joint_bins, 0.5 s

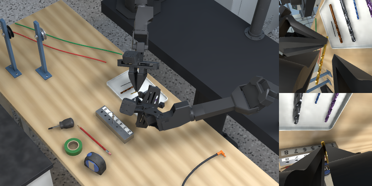R joints 48 25 88 -5 25 25, 461 -33 87, 47 47 -75, -51 84 20, 3. L joints 31 53 50 68 75 -35, 486 3 99, -30 -86 -40, 56 19 -81, 18. Camera 1212 763 1383, -44 -46 -77, -75 66 3

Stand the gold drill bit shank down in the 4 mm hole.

128 128 128 128 128 128 0 135 145 93 122 130 146 70
